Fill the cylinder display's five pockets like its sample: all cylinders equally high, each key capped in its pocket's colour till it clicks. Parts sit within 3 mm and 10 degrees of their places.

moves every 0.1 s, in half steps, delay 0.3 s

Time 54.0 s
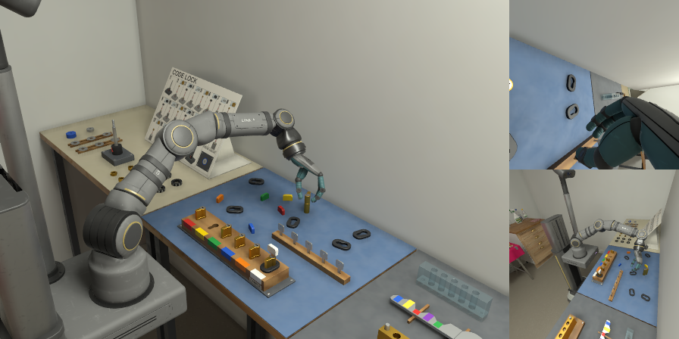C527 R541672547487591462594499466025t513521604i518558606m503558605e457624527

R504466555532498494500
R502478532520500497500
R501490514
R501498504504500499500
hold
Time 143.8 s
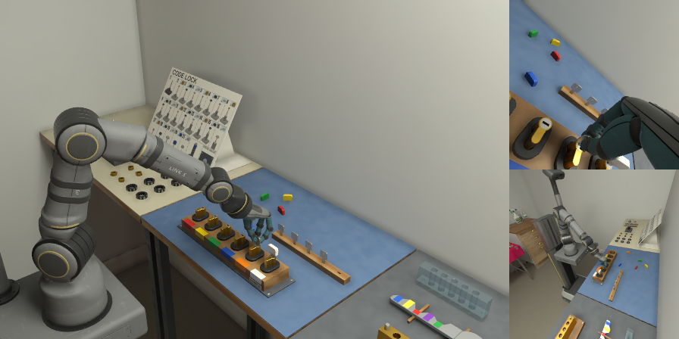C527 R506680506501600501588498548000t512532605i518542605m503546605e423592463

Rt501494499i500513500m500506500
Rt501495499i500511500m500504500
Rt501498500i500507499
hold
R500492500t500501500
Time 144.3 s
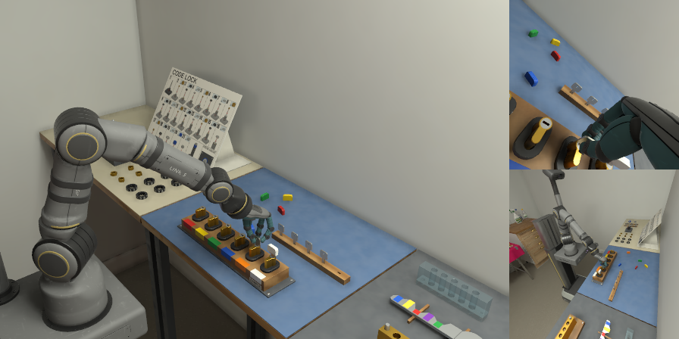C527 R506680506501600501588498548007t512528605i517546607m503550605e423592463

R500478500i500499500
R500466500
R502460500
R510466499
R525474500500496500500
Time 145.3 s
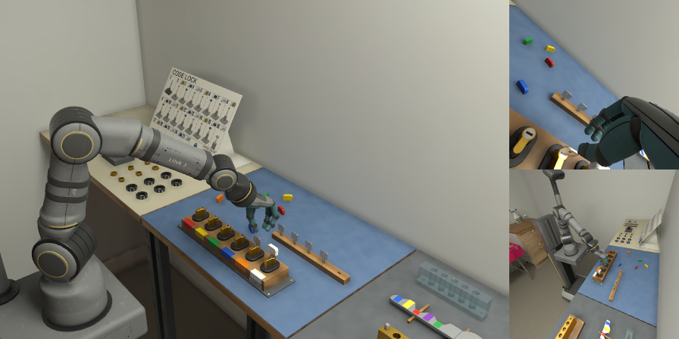C527 R510672506501600501587498550013t513526604i517552606m503552605e423592463

R627542495500482498500
R598540496500486500500
R567536497500490500500
R539524498
R516514500
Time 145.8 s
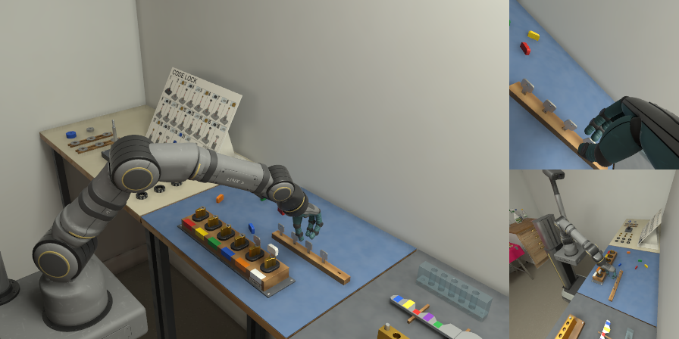C527 R538678505500600500579500561013t513526604i517552606m503552605e450607459

hold
R500500500
hold
hold
R500506502
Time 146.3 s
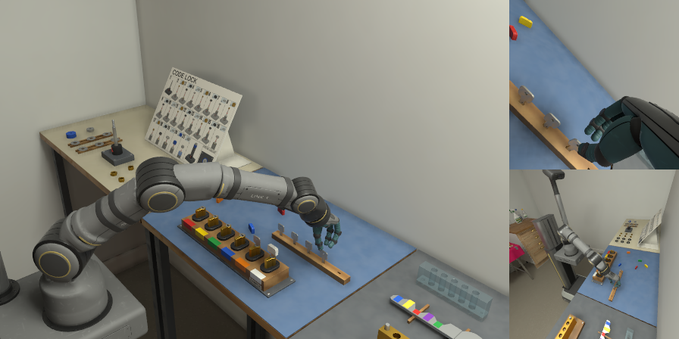C527 R548684505499600500576500565013t513526604i517552606m503552605e459616460

R500516502500498498500
R500526502
R500528500
R500524500
R500518500
hold
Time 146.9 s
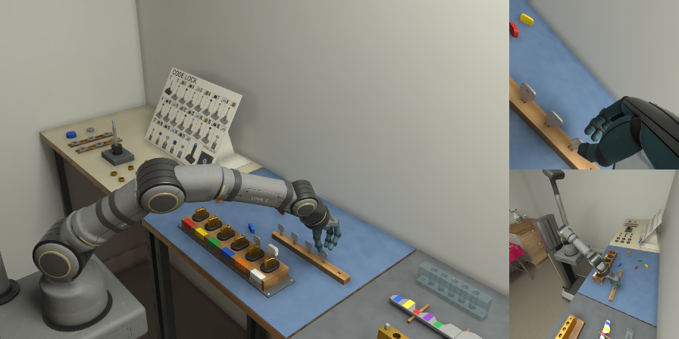C527 R548686505500600500576500565013t513526604i517552606m503552605e459617460

hold
R500500500
Re502504493
hold
hold
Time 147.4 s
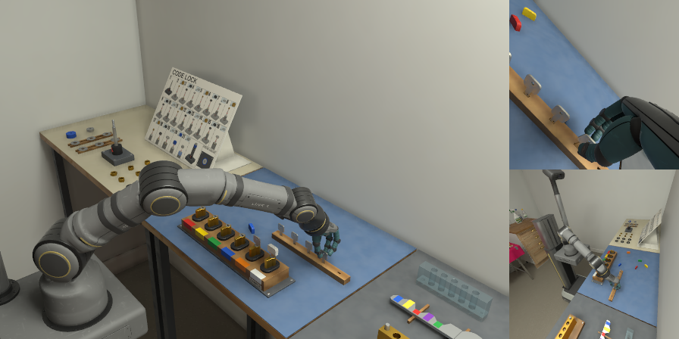C527 R548690505500600500576500565013t513526604i517552606m503552605e460618459

hold
Rt500502500i500496500m500497500
Rt500504500i500494500m500495500
Rt500504500i500494500m500495500
Rt500504500i500493500m500495500
Rt500504500m500495500
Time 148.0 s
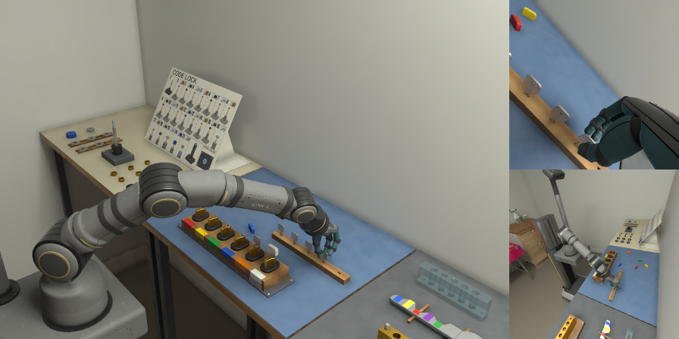C527 R548690505500600500576500565012t513527604i517551606m503552605e460619459

Rt500504500i500496499m500495500
Rt500501500m500499500
Rt500505498i500495498m500499499
Rt501509496i500493497m500499498
Rt501510496m500498498
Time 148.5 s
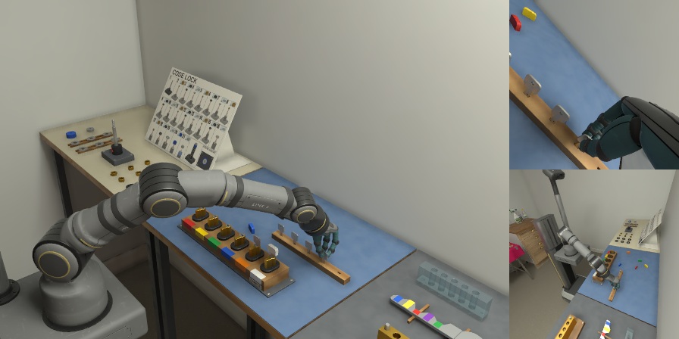C527 R548690505500600500576500565000t513531605i517544606m503544606e460619459

R500498500i499493498m500497499
R500486500
R500474500i499492497
R498462500i499492497
R496458501
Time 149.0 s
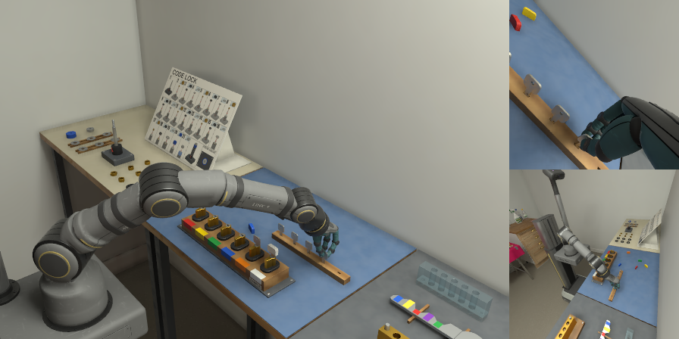C527 R548690505500600500576500565000t513533604i518543606m503545605e460619459

R486456503
R469456508
R436458514502502500500
R406460522502504500500
R379464527502504500500
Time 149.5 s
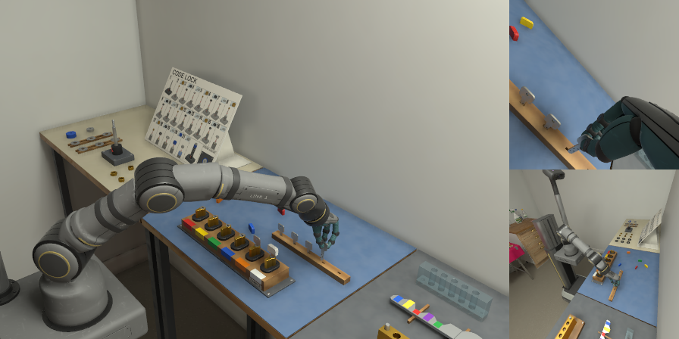C527 R547682505501600500576500565000t513532604i518542605m503544605e458615459

R367468529502504500500
R361472531501502498500
R364476532501502498500
R375484529500502500500
R395492525500504500500
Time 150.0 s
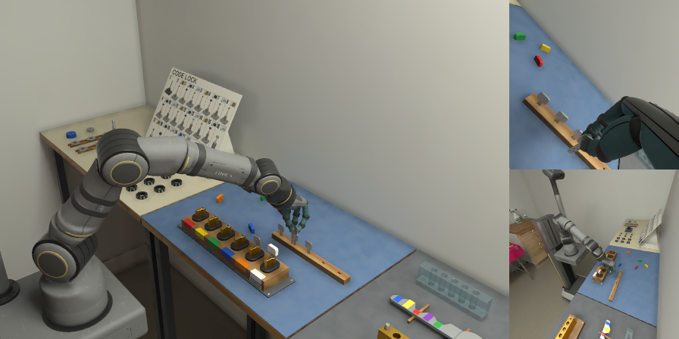C527 R522673511502600502577497563000t513532604i518542605m503544605e435597460

R424500517
R451506510
R479506505
hold
hold
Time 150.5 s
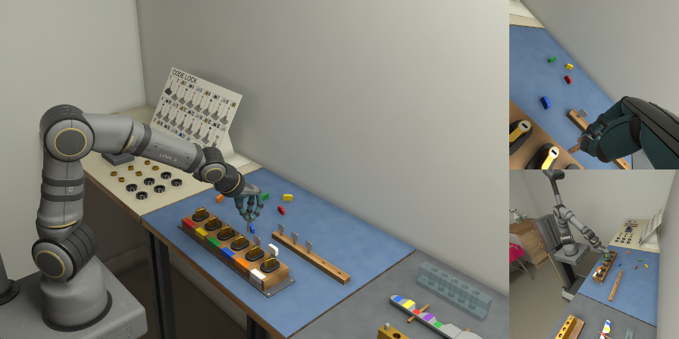C527 R499670516504600502579496562000t513532604i518542605m503544605e416591464

R500500500
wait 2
R502500500502500500500
R502504501505502497500
R502510501508504492500
R502512500508504492500
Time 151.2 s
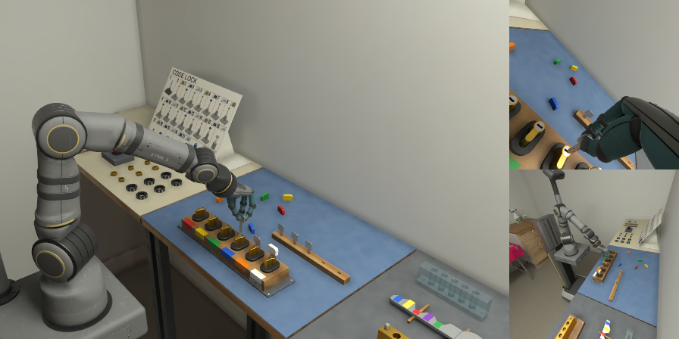C527 R496671517504600502579496562000t513532604i518542605m503544605e413591465

R501512498
R502510500501502498500t502509497i499494497m501497498
R500512500
R500512500
R502512500
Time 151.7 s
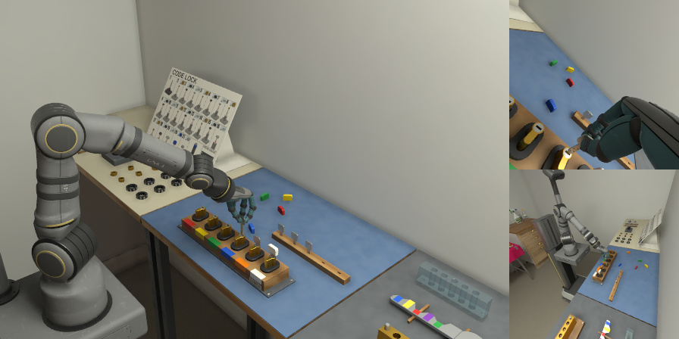C527 R496673517508599507580490560000t513532604i518542605m503544605e413591465

R502512500
R502512500
R500510500
R500512500
R500512502
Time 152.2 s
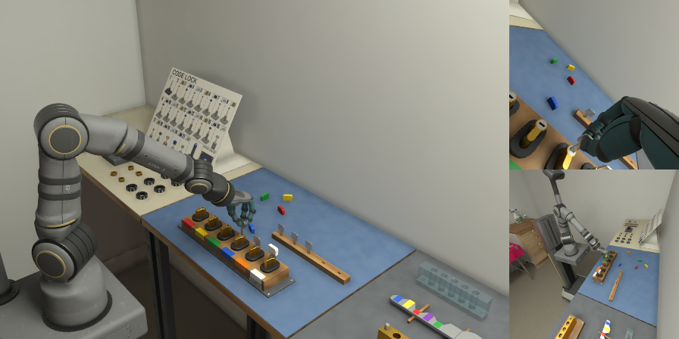C527 R496676517508599507580489559000t513532604i517542605m504544605e414591465

R502512501
R502510500
R502510500
R502510500
hold
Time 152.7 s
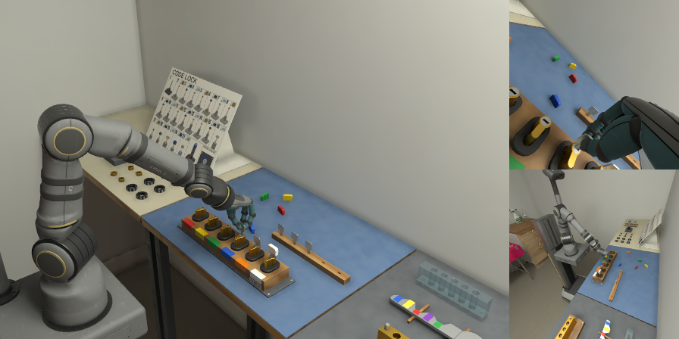C527 R496678517509599507580489559000t513532604i517542605m504544605e416591464

hold
hold
hold
hold
R502502500
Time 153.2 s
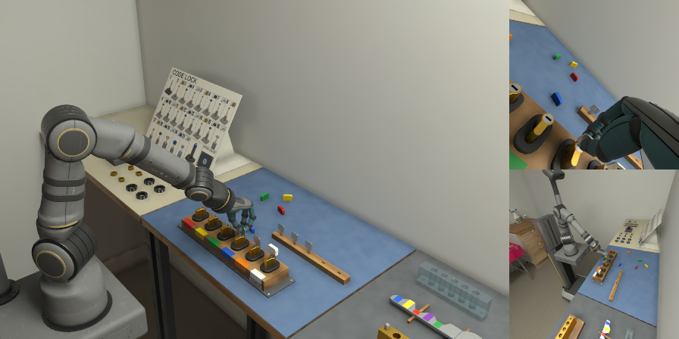C527 R496680517508599507580489559000t513532604i517542605m504544605e418591464

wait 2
Rt501507498i500495499m500498499
Rt500503499i500498499m500499499
Rt500499500i500500499m500501500
Ri500501500m500501500
Rt500498500i500502500m500502500
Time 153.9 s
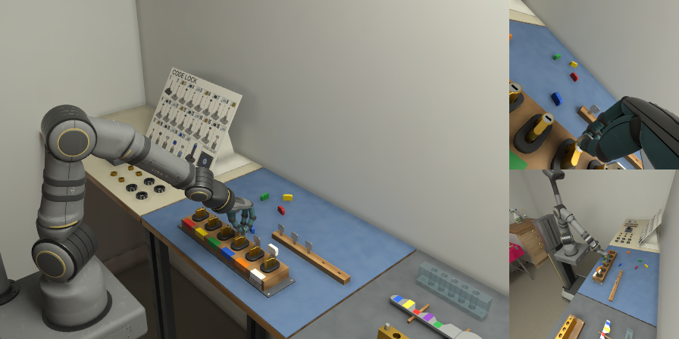C527 R496680517509599507580489559000t513532604i518543606m504544605e418591464

Rt500498500i500503500m500503500
Rt500495500i500506500m500506500
Ri500507500
Rt500498500m500504500
hold
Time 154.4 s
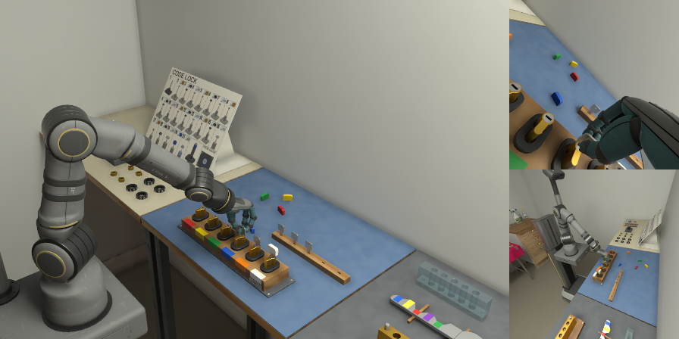C527 R496680517508599506580489559004t513529604i518545605m504547605e418591464

R502498500
R502486500
R500472500
R500462500
R502460501
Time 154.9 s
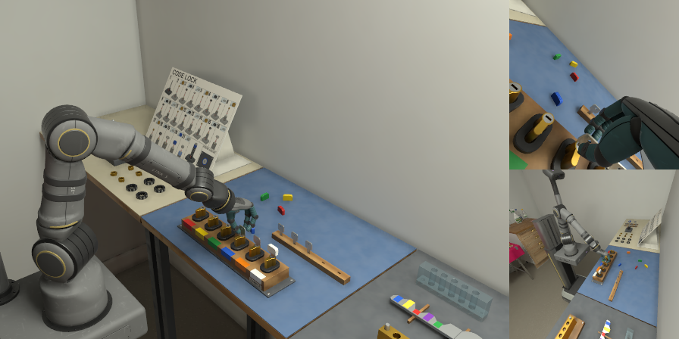C527 R497680517508599507580489559013t513527604i518552605m504552605e418591464

R513468501
R527480499499498502500
R551494497497496503500
R578504497497496505500
R600516495497494505500
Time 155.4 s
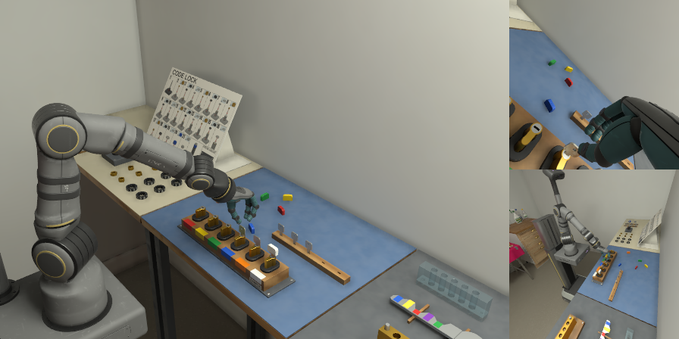C527 R498672517508599506580490560013t513527604i518552605m504552605e414591465

R612524494495494505500
R618530493495494505500
R616532495495494505500
R604534496495494505500
R590534496
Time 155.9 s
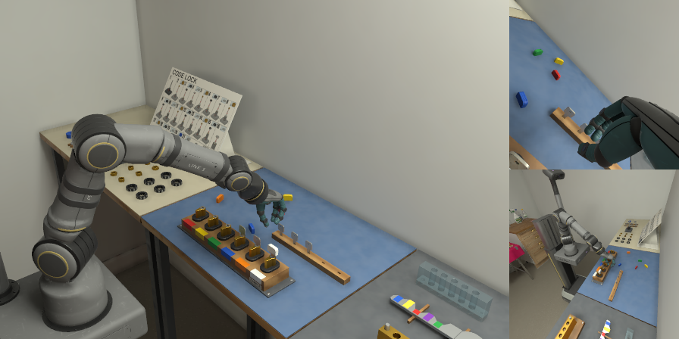C527 R517675516504600504577495563013t513527604i518552605m504552605e432595462

R565530498498496500500
R543524497498498500500
R521514501
hold
R502500500
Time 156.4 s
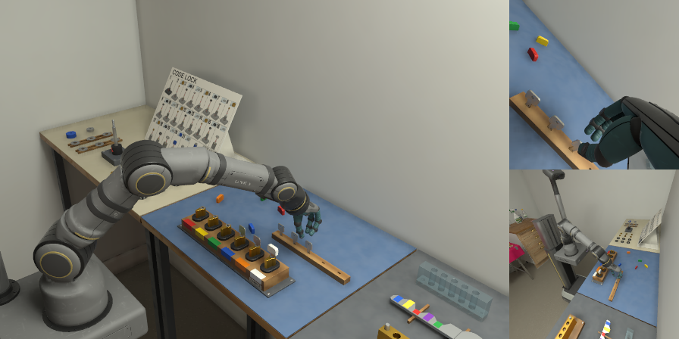C527 R538683515500600500575500566013t513527604i518552605m504552605e454611463

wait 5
R500498500
hold
hold
hold
R498508500
R498518500500502500500
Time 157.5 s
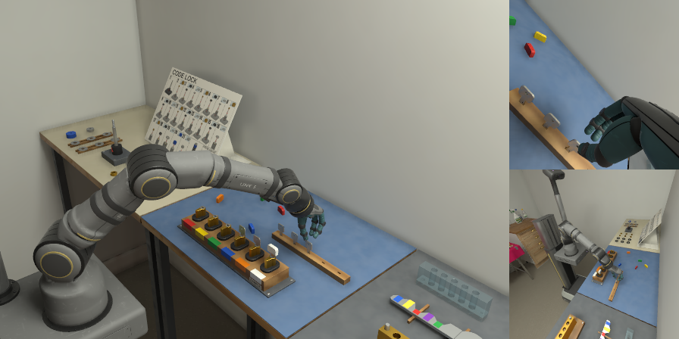C527 R539684515500600500575500566013t513527604i518552605m504552605e455611463

R498526500
R500528500
R500524500
R500518500
hold
R500504500
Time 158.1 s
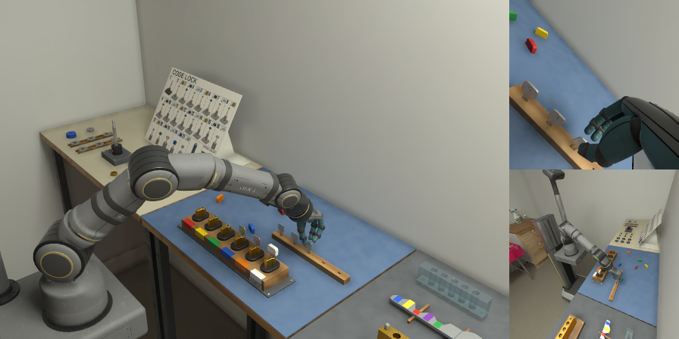C527 R539688515500600500576500565013t513527604i518552605m504552605e456613464

hold
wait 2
Rt500504500i500495500m500496500
hold
Rt500504500i500495500m500496500
Rt500504500i500494500m500496500
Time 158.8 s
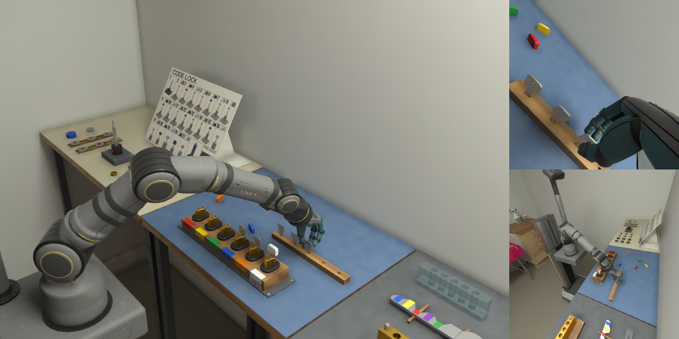C527 R539690515500600500576500565013t513527604i518552605m504552605e456613464

Ri500495500m500496500
Rt500503500m500496500
R500492500t500499500
R500482500t500504499i500496499m500500499
R500468500t501509497i499494497m500500499
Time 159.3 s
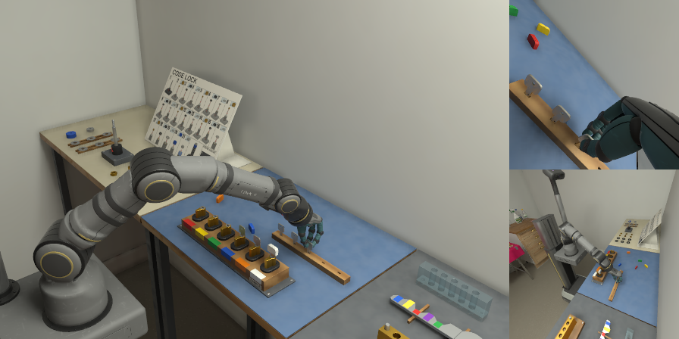C527 R539690515500600500576500565001t513532604i518545606m504546605e456613464

R500460500t501511496i499493497
R492456502m500497499
R479456505500502500500
R452458512
R419460521501502498500
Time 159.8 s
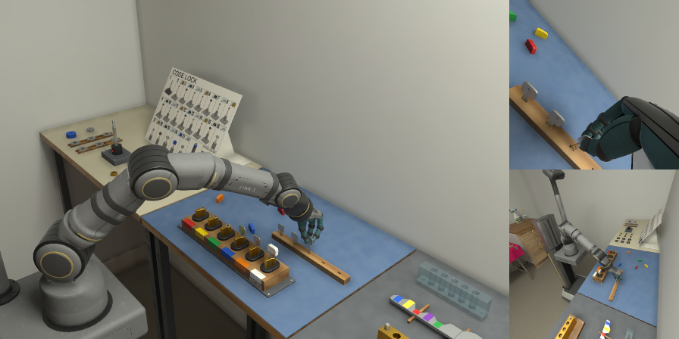C527 R539684515500600500576500565000t512533604i518543605m504546605e454611464

R389462528501502498500
R370466531501504498500
R362470533
R358474536501504498500
R366480534
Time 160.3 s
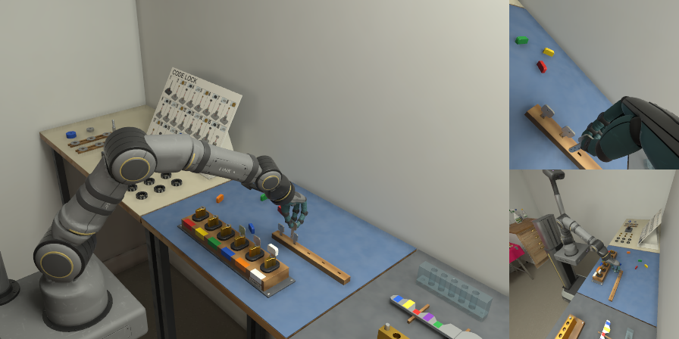C527 R526676518502600501577498564000t512533604i518543605m504545605e443601464

R382488530
R408496521500502500500
R438504516
R465506509
hold
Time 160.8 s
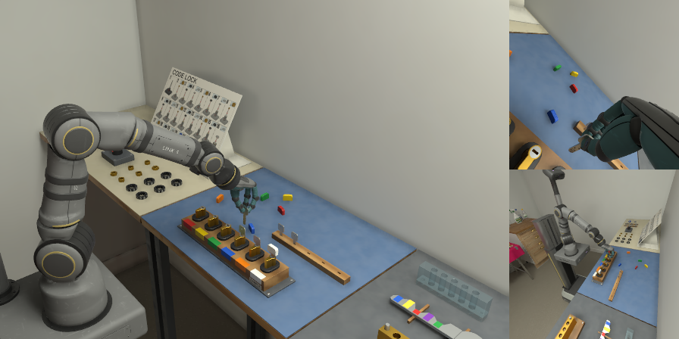C527 R495671526504600502578496562000t512533604i518543605m504545605e417591466

hold
hold
hold
hold
hold
hold
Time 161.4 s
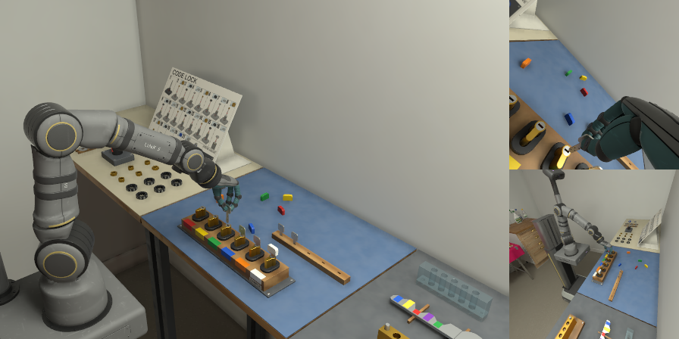C527 R486671528504600502579496562000t512533604i518543605m504545605e410591466

hold
R502504500501502498500
R502508500503504495500
R502512501506506492500
R500512502
R500512500
R500510500
R502512500
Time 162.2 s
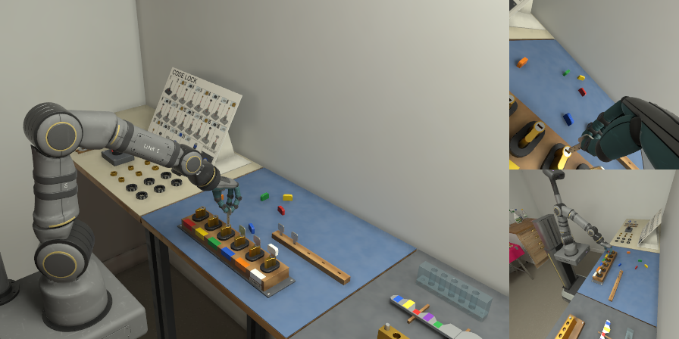C527 R487673528507600504580492559000t512533604i518543605m504545605e410591466

R502512500
R502512500
R502510500
R502512500
R502512500
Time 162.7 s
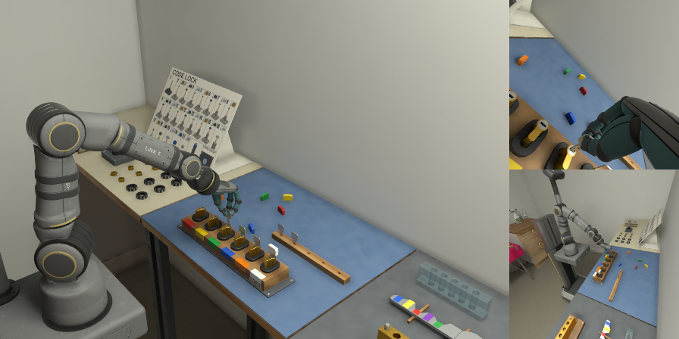C527 R487676528508600504580491559000t512533604i518543605m504545605e412591466

R500512500
R500510500
R500510500t502508498m500496498
R502512500
R502512500
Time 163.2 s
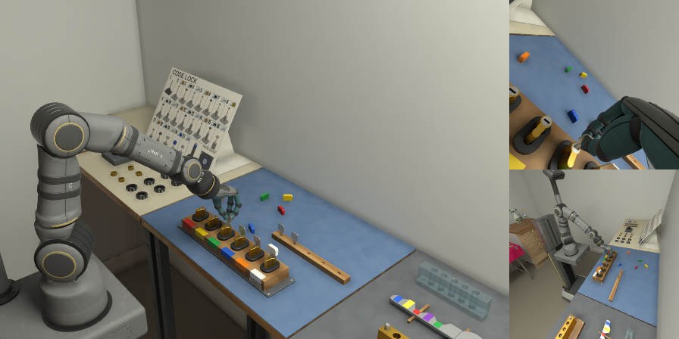C527 R487678528508600504580491559000t512533604i518543605m504545605e413591466

hold
hold
R502500500
hold
hold
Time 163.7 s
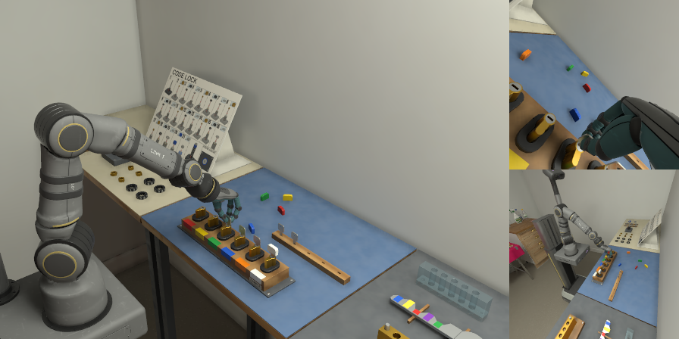C527 R487680528508600504580491559000t513533604i518543605m504545605e415591467

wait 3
Rt501506498i500496499m500498499
Rt500502500i500499500m500499500
Rt500499500i500501500m500501500
Rt500498500i500502500m500501500
Rt500498500m500502500
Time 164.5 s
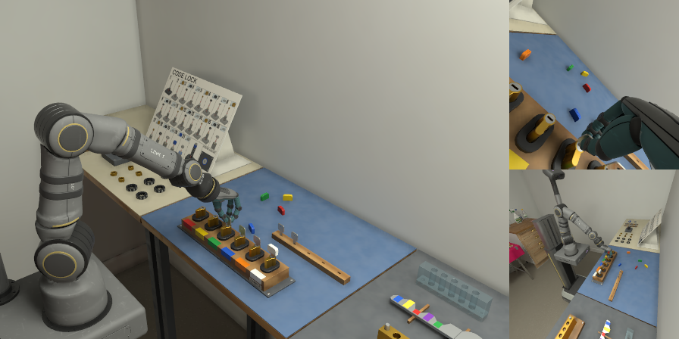C527 R487680528508600504580491559000t513533604i518544606m503545605e415591467

Rt500498500i500503500m500503500
Rt500495500i500507500m500505500
Rt500497500m500505500
hold
Rt500499500
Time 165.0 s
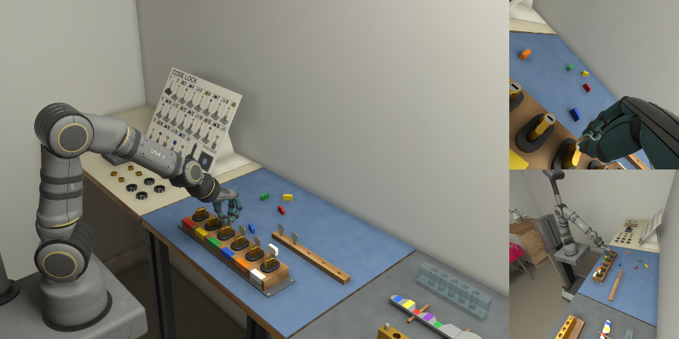C527 R487680528508600504580491559006t512529605i518547606m503548605e415591467

R502496500
R502484500
R502470500
R500462500
R502462501
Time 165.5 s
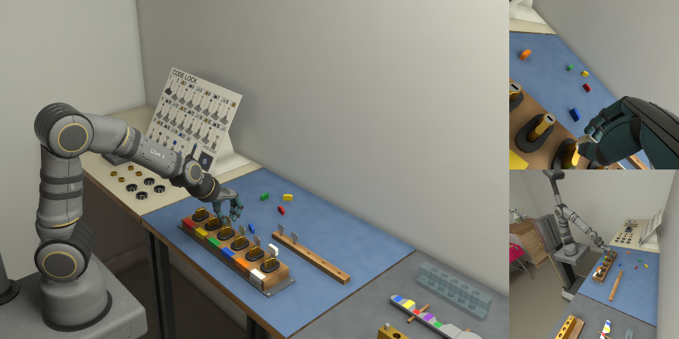C527 R487680528508600504580491559012t512527605i518552606m503552605e415591467

R515472502
R534484506499498502500
R565500511497496505500
R591512516498494507500
R614526519498494507500
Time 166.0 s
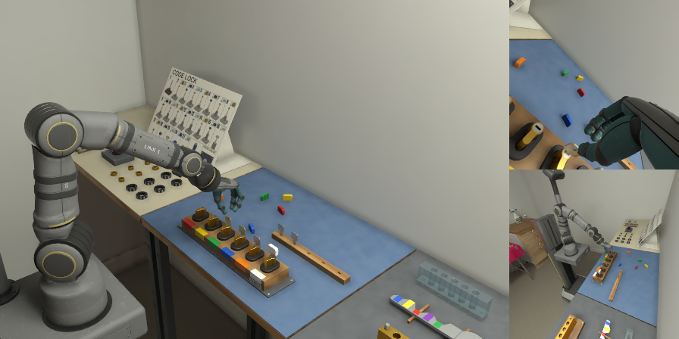C527 R488673528508600504580491559013t512527605i518552606m503552605e411591466

R623534521496494507500
R615538521495492505500
R597538517497494505500
R567536512499496502500
R543530506
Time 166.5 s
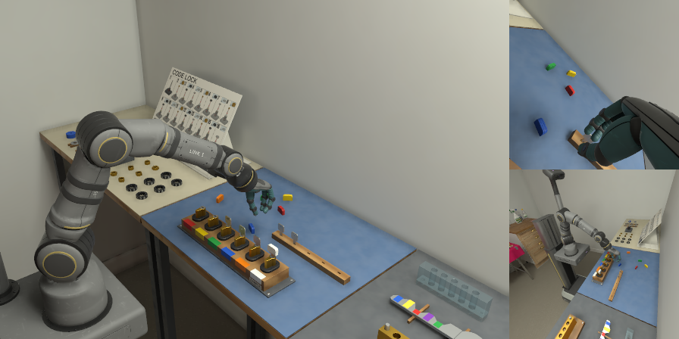C527 R513678533501600501577498564013t512527605i518552606m503552605e438599469

R521518503
hold
hold
hold
R500500500
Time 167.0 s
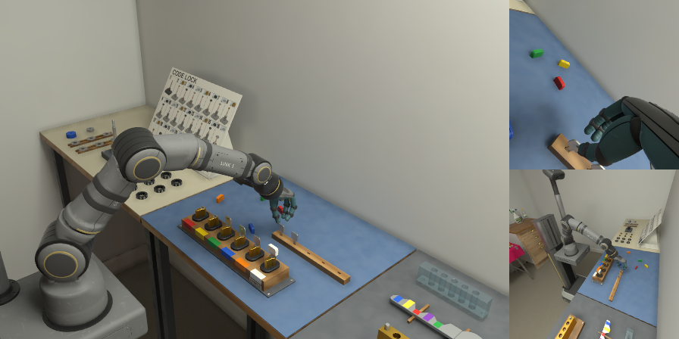C527 R523684534500600500576500565013t512527605i518552606m503552605e448606470

hold
R498500500
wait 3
R500508498
R500518498
R500526500
R500528500
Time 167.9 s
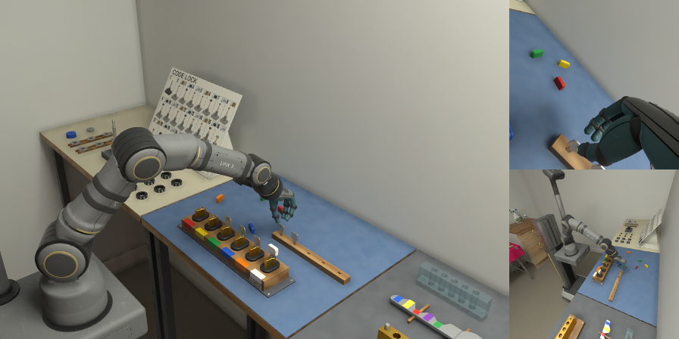C527 R522684534500600500576500565013t512527605i518552606m503552605e448606471

R500524500
R500518500
hold
hold
hold
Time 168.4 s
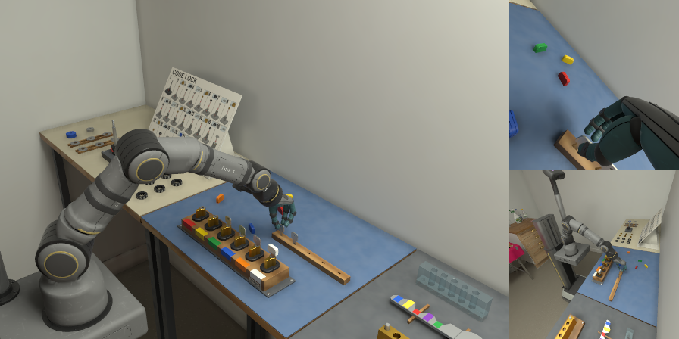C527 R522689534500600500576500565013t512527605i518552606m503552605e449607471

Rt500504500i500495499m500498500
Rt500506500i500493499m500496500
Ri500494500m500496500
Rt500505500i500495500m500495500
Rt500505500i500495500m500495500
Rt500505500m500495500
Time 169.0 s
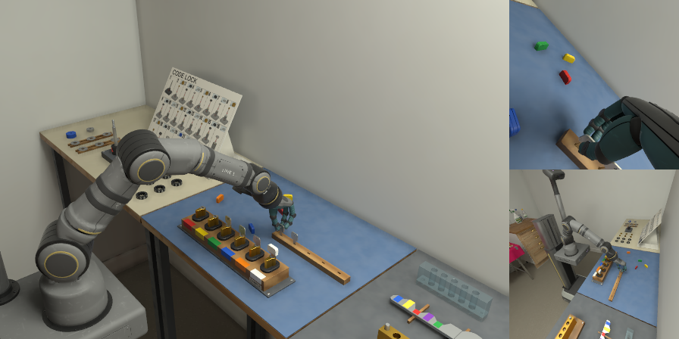C527 R522690534500600500576500565007t512529605i518548605m503550605e449607472

Rt500503499i500498499m500500499
Rt501507497i499496498m500499499
Rt501511495i499493497m500498498
hold
hold
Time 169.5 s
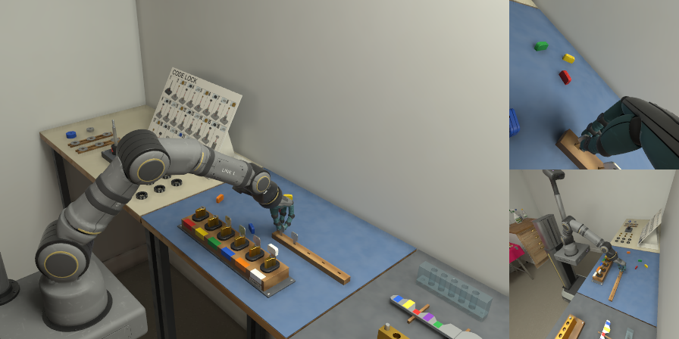C527 R522690534500600500576499565000t512533606i518544606m503545606e449607472

R500488500
R500474498
R500462498
R500458500
R490458502
